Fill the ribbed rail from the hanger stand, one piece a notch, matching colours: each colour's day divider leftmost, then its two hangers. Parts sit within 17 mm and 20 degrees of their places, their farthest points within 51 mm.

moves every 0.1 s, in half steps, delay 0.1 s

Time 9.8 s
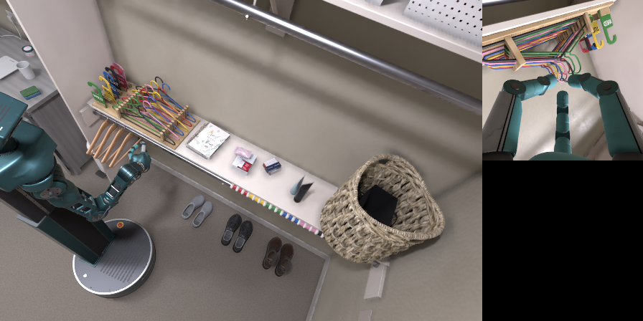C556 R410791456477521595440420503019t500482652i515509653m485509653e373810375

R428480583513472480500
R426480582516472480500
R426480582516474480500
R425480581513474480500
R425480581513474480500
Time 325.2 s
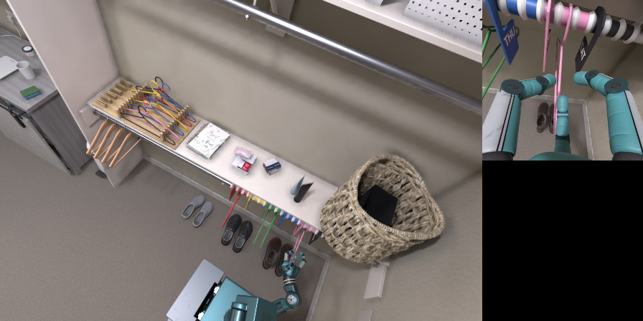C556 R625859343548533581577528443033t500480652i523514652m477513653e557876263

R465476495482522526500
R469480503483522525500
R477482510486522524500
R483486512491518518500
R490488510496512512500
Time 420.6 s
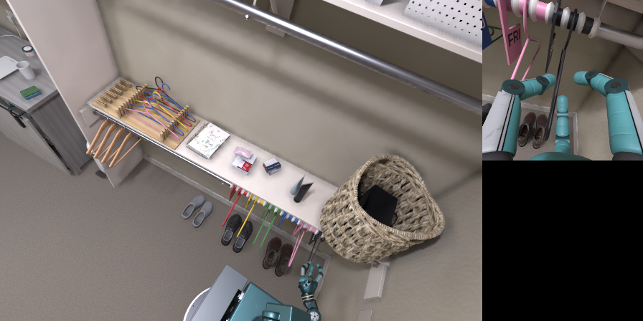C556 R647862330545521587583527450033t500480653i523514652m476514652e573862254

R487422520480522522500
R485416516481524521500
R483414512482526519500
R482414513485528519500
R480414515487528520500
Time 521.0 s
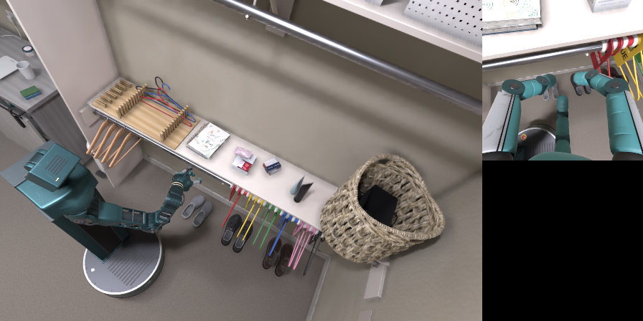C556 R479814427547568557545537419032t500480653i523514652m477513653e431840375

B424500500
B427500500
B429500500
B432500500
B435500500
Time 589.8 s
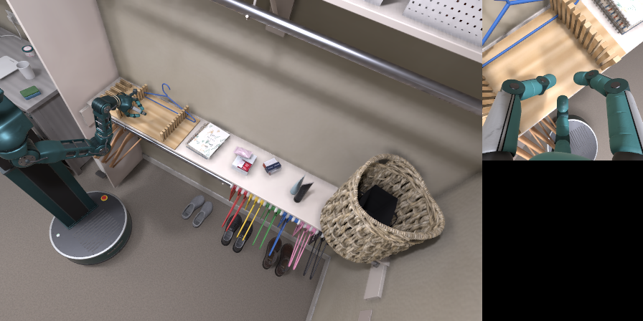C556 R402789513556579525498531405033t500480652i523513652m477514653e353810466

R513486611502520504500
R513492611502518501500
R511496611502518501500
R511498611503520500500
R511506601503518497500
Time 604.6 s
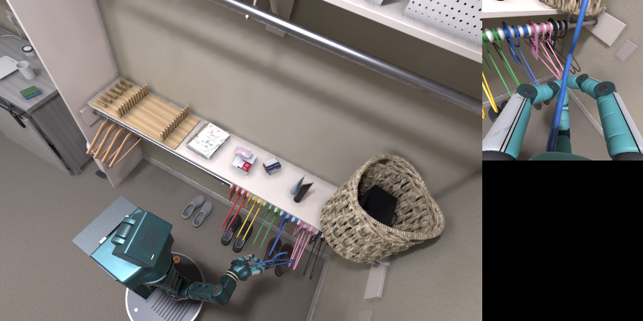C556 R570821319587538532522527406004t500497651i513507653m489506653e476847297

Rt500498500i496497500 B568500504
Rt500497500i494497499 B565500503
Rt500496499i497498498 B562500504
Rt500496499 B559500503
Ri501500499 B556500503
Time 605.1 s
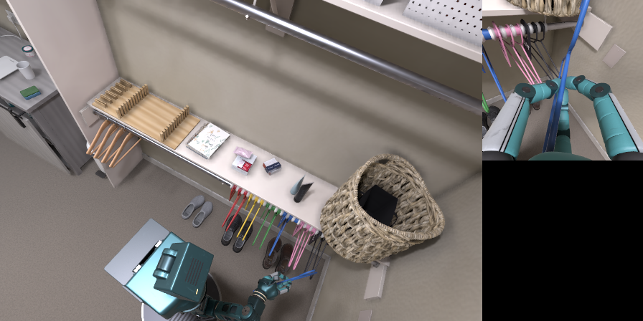C556 R599821301586538533523527407004t500493651i509505653m489506653e505847278

Rt500501500i502501500 B552500503
Rt500505500 B549500503
Rt500507499 B545500502
Rt500507499i501501500 B541500502
Rt500507499 B537500502
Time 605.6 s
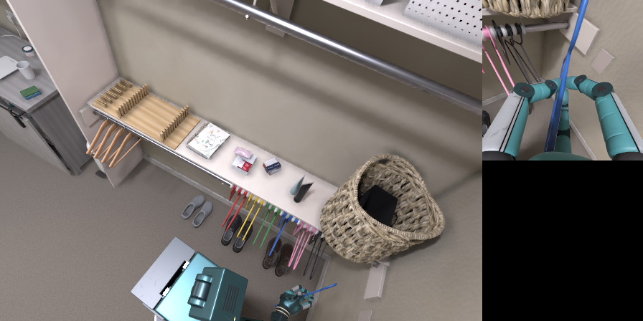C556 R622821288586538533524527407004t500494651i510506652m489506653e528847264

Rt500504500 B533500502
Rt500500501 B529500501
Rt500496500i498499500 B524500501
Rt500496498i496498499 B520500501
Rt500498499i499499500 B516500501
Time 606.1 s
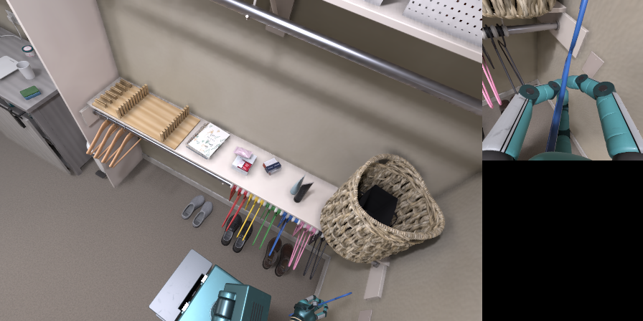C556 R635821280586538534525527407004t500496652i512507653m489506653e542847255

Rt500499499 B511500500
B506500500
Rt500500501
Rt500501502
Rt500503501
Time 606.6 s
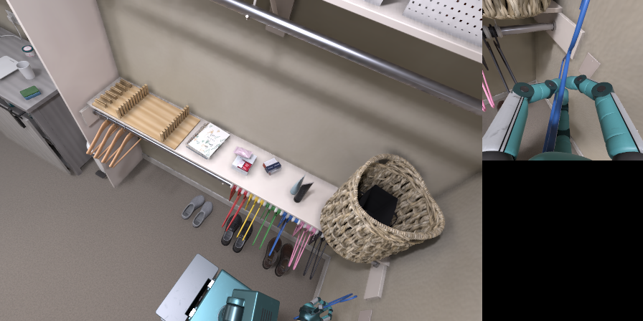C556 R640821277586538534525527407005t500493651i510506653m489506653e546847253

hold
hold
Rt500501498i500500499
Rt500500498
Rt500497498
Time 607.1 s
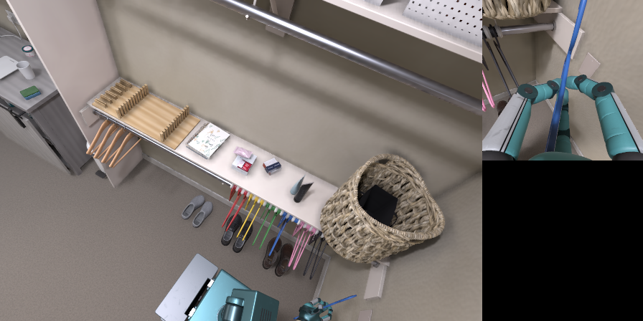C556 R639821277586538534525527407004t500494652i511506653m489506653e546847253

Rt500498498
hold
R499500502t500500501
R490502512500494500500t500503501i500500501
R476504527500488500500t500507499
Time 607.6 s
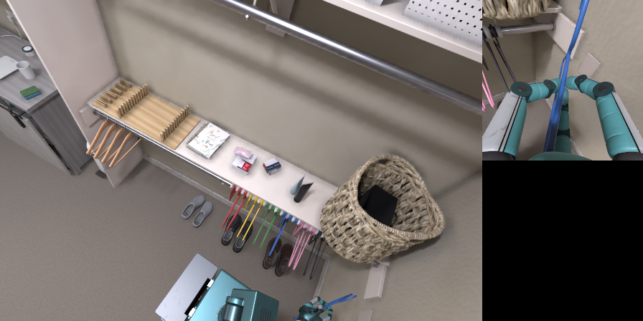C556 R639821277586538534525527407005t500492650i511506652m489506653e546848253

R455504546500478500500t500507499
R439506564501470498500t500506499
R428508573501464498500t500503500i498499499
R423510577501460498500t500499501i497498499
R420508577500460500500t500496501i496498498
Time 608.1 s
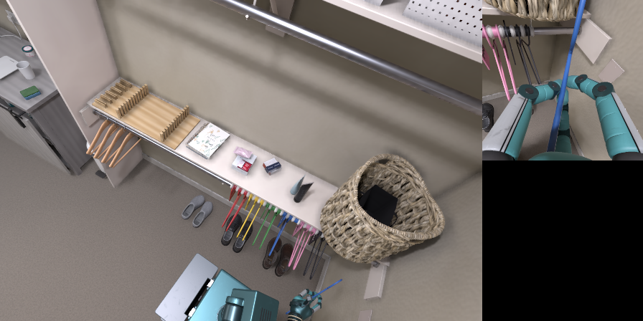C556 R627823291577538551543527414003t500497652i512507653m489506653e540848254

R421508575500460500500t500495500i495497497
R420508574503460500500
R420508571503458500500t500501498i501501500
R423508567503460500500t500503498
R430508559501464498500t500505497
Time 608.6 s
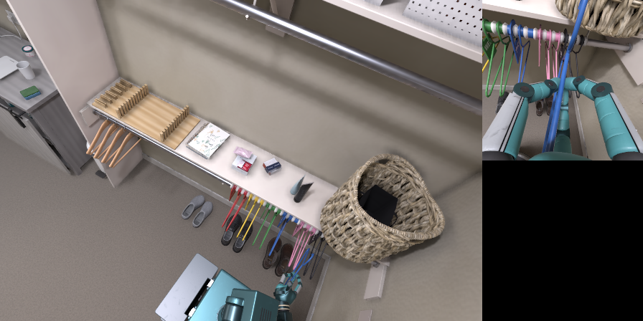C556 R605825311555537575571527435004t500492652i508505651m489506653e534849256

R444506545501472498500t500505498i502501501
R461504530500480500500t500505499i502501502
R480502515502488501500t500504500i502501502
R493500505t500502501
Rt500498502i499499500
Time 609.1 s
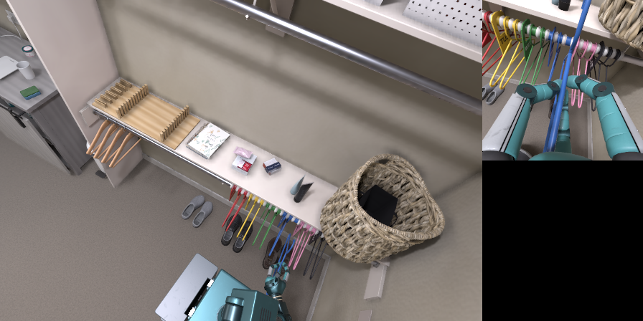C556 R592826321537536586583527452004t500496651i512507654m489506653e532849256

Rt500497501i497498498
R502500501t500496500i495497497
R504512508t500496499
R507528516t500496498i497498497
R514550527i500500499
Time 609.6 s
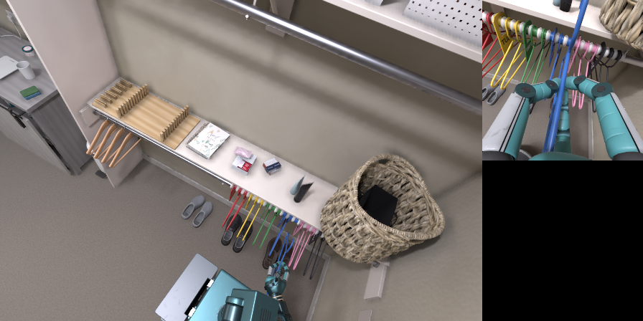C556 R592827322537535586584528453004t500492652i509505652m489506653e532849256

R520564536t500501499i502501501
R522572543t500505500i503502502
R525572546503500500500t500507500
R528570548507500498500t500507499i502501501
R528568551509500495500t500507499i502501502
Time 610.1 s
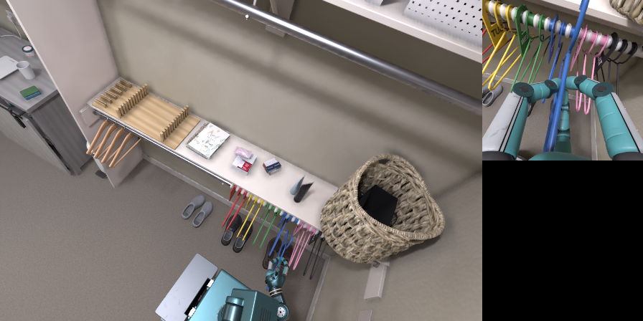C556 R597843332537535586584528453004t500493651i510506652m489506653e531849256

R530564555511500493500t500504500
R532558556513500493500t500501501i499500501
R535550559512500492500t500496501i497498499
R535544562511500493500t500495500i495497497
R538536564508500493500
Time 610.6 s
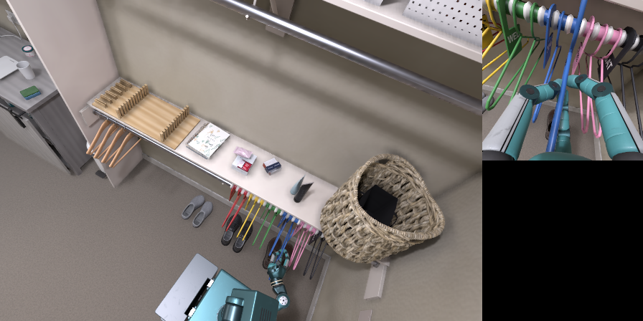C556 R604857344538525589585529456004t500496652i512507654m489506653e538848259

R537528563508500493500t500499498i500500498
R535520559505500494500t500502498
R533514555t500503498i503502500
R531508551500500497500t500504499i503502502
R528506545t500504500
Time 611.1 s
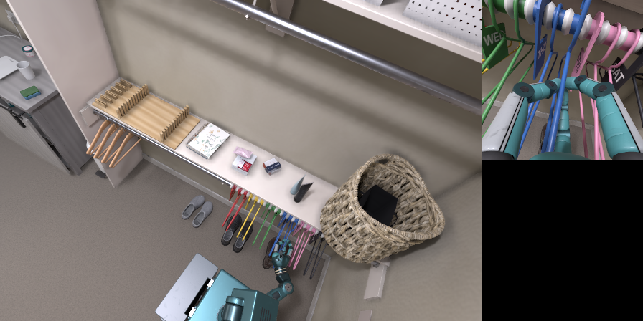C556 R615865362539516591587526458004t500493651i510506651m489506653e553845269

R521512538498500499500i500500501
R519520531t500501501i498499501
R512526520t500498502i496498500
R508526509t500496502i494497499
R502524501t500495501i494496497
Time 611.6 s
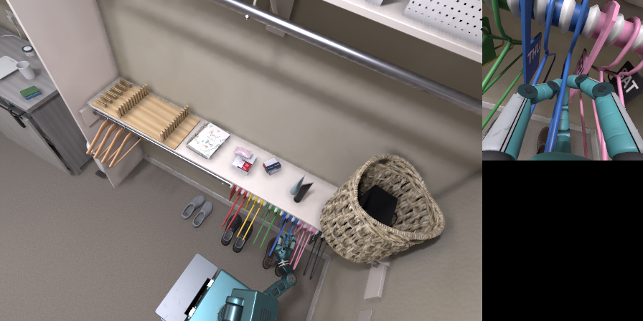C556 R620869371539516590587525458004t500495652i512507654m489506653e562840277

R501520498
R500512497t500502498i502501499
Rt500506496
R500500500t500504498
hold
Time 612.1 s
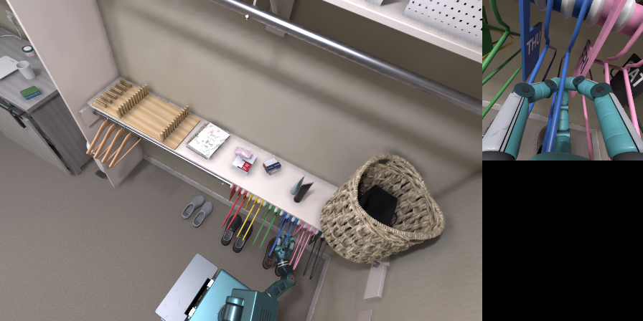C556 R621874371539516590587525458004t500491652i508505652m489506653e565839278

Rt500495499i504502500m496502500
R500500500i504502500
Rt500495500i504502500m496502500
Rt500493500i504502499m496502499
Rt500492501i504502499m496502499
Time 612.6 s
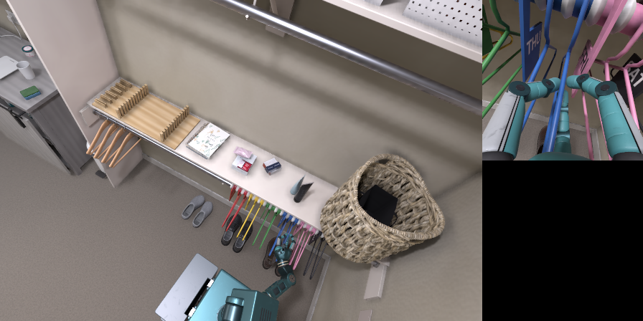C556 R621874372539516590587525458011t500490650i513507652m486508653e565839279

Rt500493502i505503500m496502500
Ri506504501m495503500
Ri507504501m495503500
Ri505503501m495503500
hold
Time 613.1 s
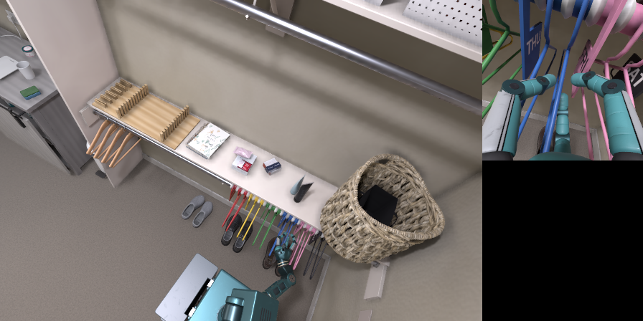C556 R621874372539516590587525458026t500481652i520511652m481511652e565839279

hold
hold
hold
R493498484
R484496466
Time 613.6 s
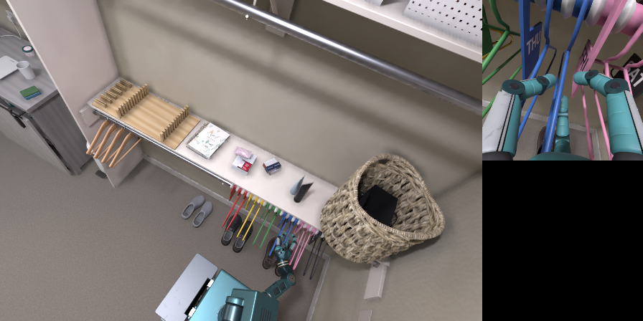C556 R621874372539516590587525458032t500480652i523513652m477513652e565839279

R475494449
R470486438
R462476423
R455464412
R449454413503498505500
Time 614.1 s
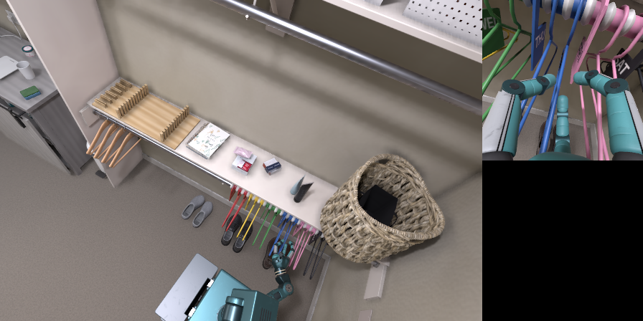C556 R614871358539517590587525458032t500480652i523513652m477513652e552845267

R449446423507496511500
R450442434507496516500
R454438442508496519500
R456436446509494520500
R456440449509494520500
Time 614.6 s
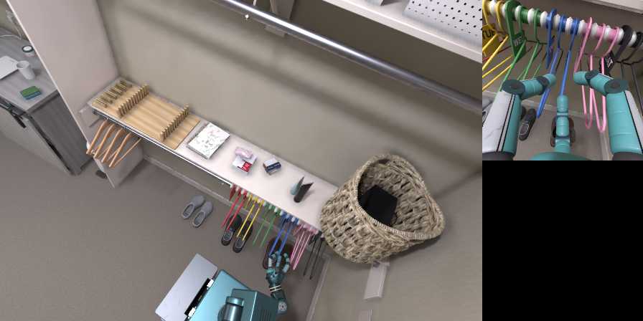C556 R601857339535518592585536461032t500480652i523513652m477513652e534849257

R466452460507496516500
R474466472506496512500
R487482487
hold
R500500500
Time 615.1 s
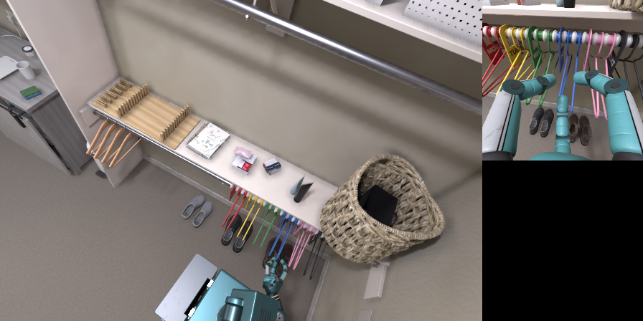C556 R593847329530517594581548466032t500480652i523513652m477513652e526849255

hold
Rt500493500i499500500m501500500
Rt500488500i504502500m496502500
Rt500486500i509505500m491505500
Rt500484500i514508500m486508500
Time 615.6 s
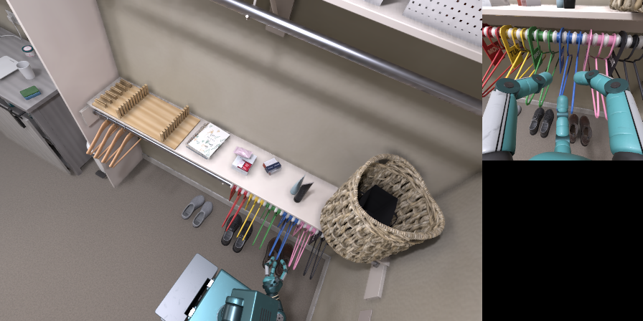C556 R593846329529517594581549466040t500472653i525514652m475514652e526849255

Rt500482500i516509500m484509500
Rt500481500i516509500m484509500
Rt500481500i516509500m484509500
Rt500482500i516509500m484509500
Rt500484500i516510500m483510500
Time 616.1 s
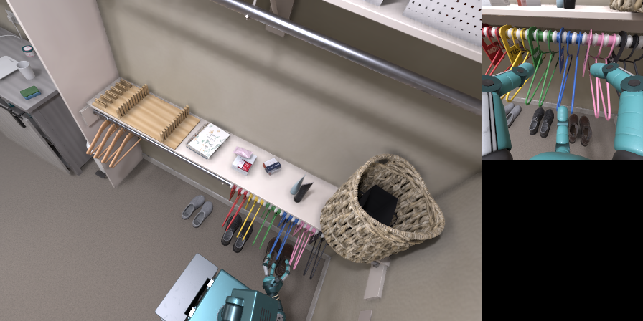C556 R593846329529517594581548466088t500447653i545526653m455526653e526849255

Rt500484500i516509500m484509500
Rt500484500i516509499m484509499
Rt500487500i509505500m491505500
Rt500492500i508505499m492505499
Rt500496500
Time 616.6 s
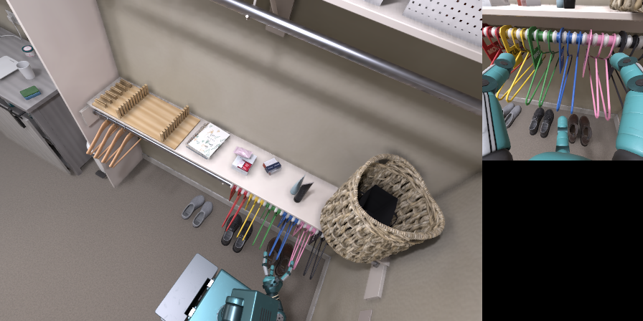C556 R593846329529517594581548466144t500420653i569540653m431540653e526849255

Rt500497500i503502500
Rt500497499
Rt500499499
hold
hold
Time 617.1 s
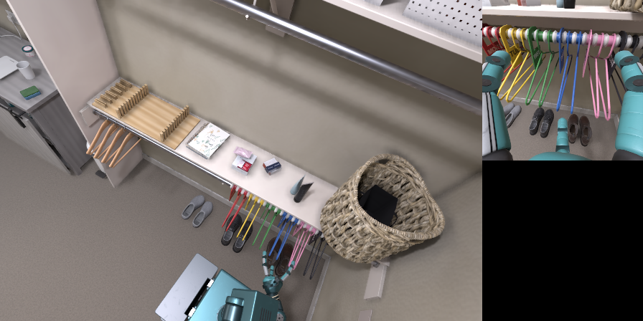C556 R593846329529517594581548466148t500416652i573542653m427542652e526849255

hold
hold
hold
hold
hold
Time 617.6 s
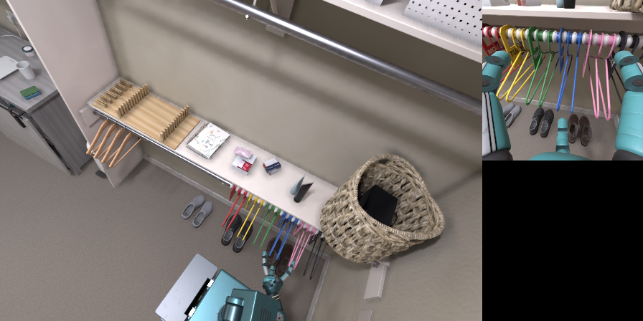C556 R593846329529517594581548466148t500416652i573542653m427542652e526849255

done
